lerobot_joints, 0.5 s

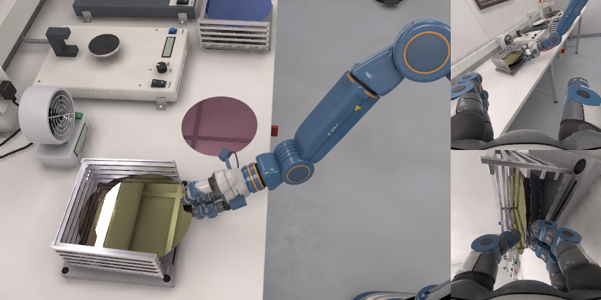R joints 20 70 14 80 144 36 -13, 731 -136 86, 90 33 -27, -26 -9 -96, 12, tips 0 -18 116, 15 17 117, -15 17 117. L joints 30 21 -5 136 90 62 -96, 421 184 245, 63 -74 -23, -77 -57 -28, 115, tips 0 72 116, 15 -71 117, -15 -71 117. Torso joints 245. Camera 588 254 842, 10 -57 -82, -99 -10 -5
{"right_j1.pos": 19.6, "right_j2.pos": 70.2, "right_j3.pos": 14.0, "right_j4.pos": 79.9, "right_j5.pos": 143.8, "right_j6.pos": 35.7, "right_j7.pos": -13.4, "right_grip.pos": 11, "right_thumb_x.pos": 0.0, "right_thumb_y.pos": -18.1, "right_thumb_z.pos": 115.9, "right_index_x.pos": 15.3, "right_index_y.pos": 16.6, "right_index_z.pos": 117.4, "right_middle_x.pos": -15.3, "right_middle_y.pos": 16.6, "right_middle_z.pos": 117.4, "left_j1.pos": 29.8, "left_j2.pos": 21.5, "left_j3.pos": -4.8, "left_j4.pos": 136.1, "left_j5.pos": 89.6, "left_j6.pos": 61.7, "left_j7.pos": -95.6, "left_grip.pos": 100, "left_thumb_x.pos": 0.0, "left_thumb_y.pos": 72.0, "left_thumb_z.pos": 115.6, "left_index_x.pos": 15.2, "left_index_y.pos": -70.7, "left_index_z.pos": 117.3, "left_middle_x.pos": -15.2, "left_middle_y.pos": -70.7, "left_middle_z.pos": 117.3, "t1.pos": 245.2}

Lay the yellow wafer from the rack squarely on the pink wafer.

{"right_j1.pos": 19.0, "right_j2.pos": 72.5, "right_j3.pos": 14.5, "right_j4.pos": 75.7, "right_j5.pos": 142.4, "right_j6.pos": 35.1, "right_j7.pos": -12.4, "right_grip.pos": 11, "right_thumb_x.pos": 0.0, "right_thumb_y.pos": -18.5, "right_thumb_z.pos": 115.7, "right_index_x.pos": 15.3, "right_index_y.pos": 16.9, "right_index_z.pos": 117.6, "right_middle_x.pos": -15.3, "right_middle_y.pos": 16.9, "right_middle_z.pos": 117.6, "left_j1.pos": 29.8, "left_j2.pos": 21.5, "left_j3.pos": -4.8, "left_j4.pos": 136.1, "left_j5.pos": 89.6, "left_j6.pos": 61.7, "left_j7.pos": -95.6, "left_grip.pos": 100, "left_thumb_x.pos": 0.0, "left_thumb_y.pos": 72.0, "left_thumb_z.pos": 115.6, "left_index_x.pos": 15.2, "left_index_y.pos": -70.7, "left_index_z.pos": 117.3, "left_middle_x.pos": -15.2, "left_middle_y.pos": -70.7, "left_middle_z.pos": 117.3, "t1.pos": 245.2}
